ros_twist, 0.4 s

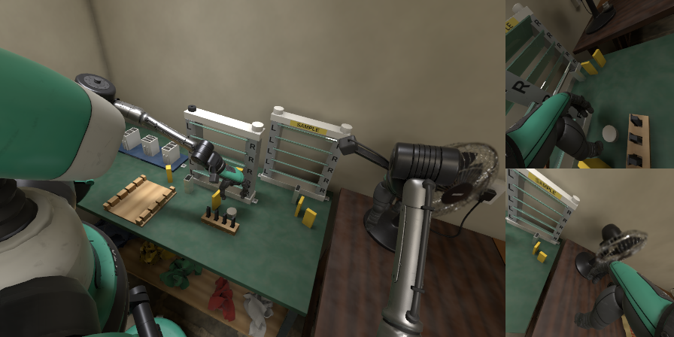R 599 -174 361, 1 -3 -100, 96 27 1, 66, tips 15 6 125, 23 87 126, 6 87 126, -10 40 66, -21 39 60. L 512 243 91, 0 0 -100, -95 30 0, 54, tips 15 -12 124, 24 -81 125, 6 -82 125, -9 -40 66, -21 -39 59. Base. Camera 159 -281 721, 50 61 -62, 82 -57 10

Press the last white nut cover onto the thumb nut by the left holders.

right_twist: {linear: {x: 0.000, y: 0.000, z: 0.000}, angular: {x: 0.00, y: 0.00, z: 0.00}}
right_gripper: {position: 0.065}
right_thumb: {thumb_x: 0.000, thumb_y: 0.000, thumb_z: 0.000}
right_index: {index_x: 0.000, index_y: 0.000, index_z: 0.000}
right_middle: {middle_x: 0.000, middle_y: 0.000, middle_z: 0.000}
right_ring: {ring_x: 0.000, ring_y: 0.000, ring_z: 0.000}
right_little: {little_x: 0.000, little_y: 0.000, little_z: 0.000}
left_twist: {linear: {x: -0.004, y: 0.000, z: -0.035}, angular: {x: 0.00, y: 0.00, z: 0.00}}
left_gripper: {position: 0.054}
left_thumb: {thumb_x: 0.000, thumb_y: 0.000, thumb_z: 0.000}
left_index: {index_x: 0.000, index_y: 0.000, index_z: 0.000}
left_middle: {middle_x: 0.000, middle_y: 0.000, middle_z: 0.000}
left_ring: {ring_x: 0.000, ring_y: 0.000, ring_z: 0.000}
left_little: {little_x: 0.000, little_y: 0.000, little_z: 0.000}
cmd_vel: {linear: {x: 0.000, y: 0.000}, angular: {z: 0.000}}
